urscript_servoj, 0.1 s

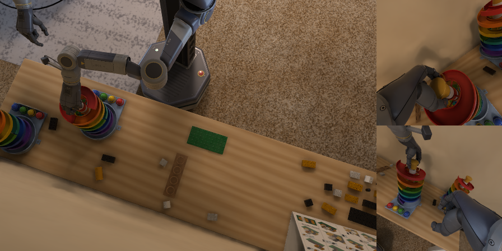R joints 97 97 -92 107 116 -46 -7, 430 -335 1091, 2 27 -96, 97 23 8, 23, tips 15 21 124, 15 73 125, 6 44 74, -10 40 66, -22 39 60. L joints -5 89 -85 63 51 -86 79, 594 -72 1066, 0 0 -100, -98 -20 0, 47, tips 15 -16 125, 24 -77 125, 6 -78 125, -10 -40 66, -21 -39 59. Torso joints 640. Base. Camera 674 507 2250, -19 -11 -98, -49 87 0
servoj([1.6855, 1.6998, -1.5984, 1.8737, 2.0260, -0.7961, -0.1211]) # right
rq_move(195) # right
set_thumb([0.015, 0.021, 0.124]) # right
set_index([0.015, 0.073, 0.125]) # right
set_middle([0.006, 0.044, 0.074]) # right
set_ring([-0.010, 0.040, 0.066]) # right
set_little([-0.022, 0.039, 0.060]) # right
servoj([-0.0815, 1.5522, -1.4853, 1.0971, 0.8826, -1.5060, 1.3734]) # left
rq_move(131) # left
set_thumb([0.015, -0.016, 0.125]) # left
set_index([0.024, -0.077, 0.125]) # left
set_middle([0.006, -0.078, 0.125]) # left
set_ring([-0.010, -0.040, 0.066]) # left
set_little([-0.021, -0.039, 0.059]) # left
set_torso([0.640])
set_base([0.000, 0.000, 0.0000])

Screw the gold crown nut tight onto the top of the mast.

servoj([1.6855, 1.6978, -1.6021, 1.8750, 2.0230, -0.7927, -0.1212]) # right
set_thumb([0.015, 0.020, 0.124]) # right
set_little([-0.021, 0.039, 0.060]) # right
servoj([-0.2665, 1.5533, -1.4735, 0.8443, 0.8512, -1.7239, 1.6768]) # left
rq_move(130) # left
set_ring([-0.010, -0.040, 0.065]) # left
set_torso([0.641])
